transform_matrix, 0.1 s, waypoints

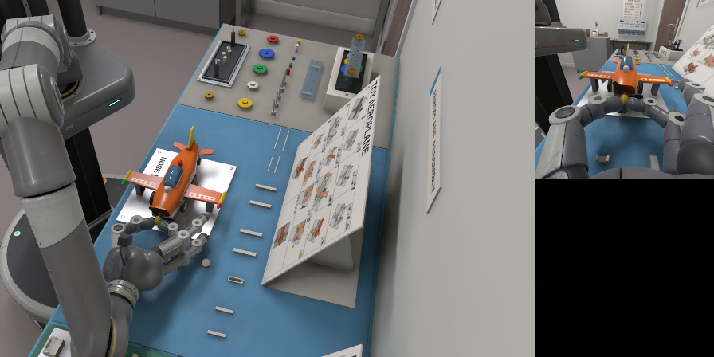R 477 -45 56, -50 85 -13, 86 51 0, 5, tips 0 -16 159, 30 96 175, 0 12 161, -30 95 176. Base. Camera 1006 -386 887, -40 53 -75, 75 66 7
matrix: -0.068 0.862 -0.503 0.477 0.114 0.507 0.854 -0.045 0.991 0.001 -0.133 0.056; gripper: 0.005; thumb: 0.000 -0.016 0.159; index: 0.030 0.096 0.175; middle: 0.000 0.012 0.161; ring: -0.030 0.095 0.176
base: 0.000 0.000 0.000

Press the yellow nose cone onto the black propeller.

matrix: -0.074 0.866 -0.494 0.476 0.126 0.500 0.857 -0.044 0.989 0.001 -0.146 0.056; gripper: 0.000; thumb: 0.000 0.004 0.145; middle: 0.000 -0.019 0.136
